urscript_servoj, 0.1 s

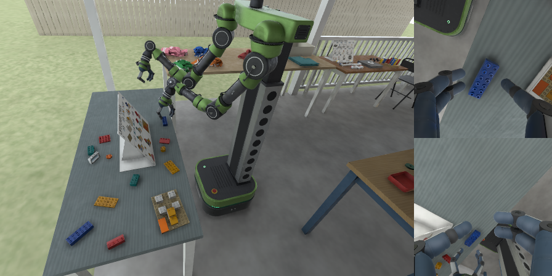R joints 32 26 102 41 -109 128, 550 -438 222, 0 0 -100, -76 -65 0, 30, tips 0 -24 130, 12 23 131, -12 23 130. L joints -55 25 78 -38 -90 -111, 455 -197 73, 0 0 -100, 95 32 0, 56, tips 0 37 146, 12 -36 146, -12 -35 147. Torso joints 577. Base. Camera 604 980 879, -28 -71 -65, -95 31 8
servoj([0.5630, 0.4594, 1.7873, 0.7075, -1.9041, 2.2343]) # right
rq_move(194) # right
set_thumb([0.000, -0.024, 0.130]) # right
set_index([0.012, 0.023, 0.131]) # right
set_middle([-0.012, 0.023, 0.130]) # right
servoj([-0.9584, 0.4386, 1.3577, -0.6609, -1.5626, -1.9307]) # left
rq_move(142) # left
set_thumb([0.000, 0.037, 0.146]) # left
set_index([0.012, -0.036, 0.146]) # left
set_middle([-0.012, -0.035, 0.147]) # left
set_torso([0.577])
set_base([0.000, 0.000, 0.0000])

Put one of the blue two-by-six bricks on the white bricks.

rq_move(193) # right
set_middle([-0.012, 0.023, 0.131]) # right
servoj([-0.9496, 0.4387, 1.2943, -0.5628, -1.3070, -2.1831]) # left
set_index([0.012, -0.035, 0.146]) # left
set_middle([-0.012, -0.036, 0.147]) # left
set_base([0.000, 0.000, -0.0002])
